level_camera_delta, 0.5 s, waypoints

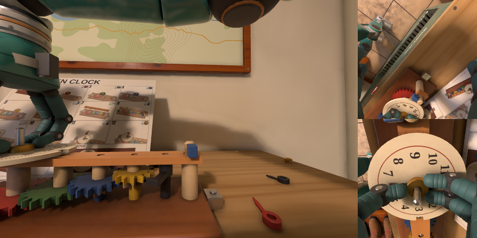R -220 40 165, 0 100 1, -4 -1 100, 18, tips 0 -20 130, 12 15 131, -12 16 131. L -402 -42 53, -1 100 0, -64 0 77, 126, tips 0 75 146, 12 -74 147, -12 -74 147. Base. Camera 123, 0 -2 100, 100 0 0

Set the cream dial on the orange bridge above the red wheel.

R500500500500500500511t500494500i500507500m500506500 L500500500t500500500i500500500m500501500
